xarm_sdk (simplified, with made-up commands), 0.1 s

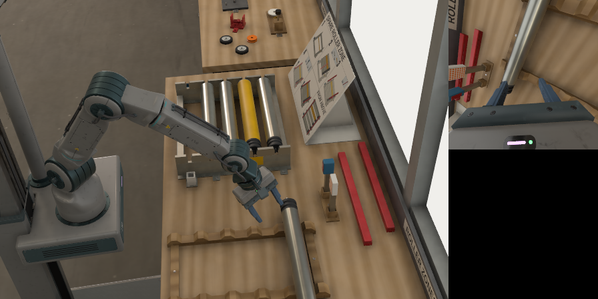R 598 -192 129, 36 -2 -93, -86 -40 -32, 66. Base. Camera 409 -1333 1367, 5 75 -66, 99 -13 -7
arm.set_servo_cartesian([597.8, -192.1, 128.8, -161.2, -9.2, -68.0])
arm.set_gripper_position(506)
base.move(0.0, 0.0, 0.0)

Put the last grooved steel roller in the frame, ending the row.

arm.set_servo_cartesian([612.7, -243.7, 127.7, -159.2, -4.3, -82.7])
